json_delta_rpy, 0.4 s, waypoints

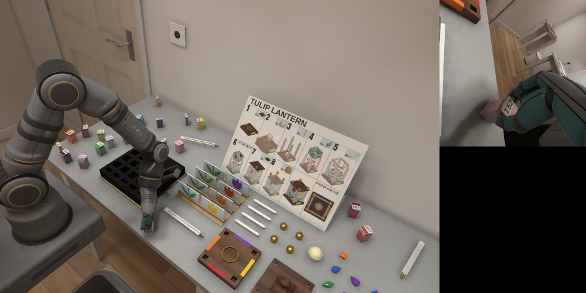R 265 -174 846, -13 15 -98, -76 -64 1, 24, tips 13 18 105, 17 55 106, 3 55 106. Base. Camera -59 -657 1627, 62 44 -65, 62 -79 5

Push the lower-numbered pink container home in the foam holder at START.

{"arm": {"position": {"x": 1.7, "y": 0.1, "z": 18.4}, "rotation": {"roll": 0.5, "pitch": -0.1, "yaw": 0.5}, "grip": 0.09, "thumb": {"thumb_x": 2.1, "thumb_y": 24.5, "thumb_z": -7.3}, "index": {"index_x": 0.1, "index_y": -14.3, "index_z": -5.6}, "middle": {"middle_x": 0.0, "middle_y": -7.0, "middle_z": -3.0}}}
